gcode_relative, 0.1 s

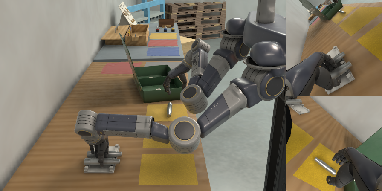R 329 -287 952, -1 0 -100, 100 0 -1, 50, tips 15 14 124, 21 79 126, 4 79 125, -12 80 122, -28 81 109. L 611 172 876, 0 -1 -100, 0 100 -1, 32, tips 15 -23 125, 21 -71 125, 4 -69 125, -12 -71 122, -28 -73 109. Base. Camera 387 1178 1542, 6 -92 -38, -100 -5 -4

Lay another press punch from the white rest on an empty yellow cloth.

T1 G91 G1 X0.0 Y0.0 Z0.0 A0.0 B0.0 C0.0 S50.0
T2 G91 G1 X0.0 Y0.0 Z0.0 A0.0 B0.0 C0.0 S24.4
T2 M100 (thumb) 0.0 -2.9 0.0
T2 M100 (index) 0.0 2.0 0.0
T2 M100 (middle) 0.0 2.9 0.1
T2 M100 (ring) 0.0 2.5 0.0
T2 M100 (little) 0.0 2.4 0.0
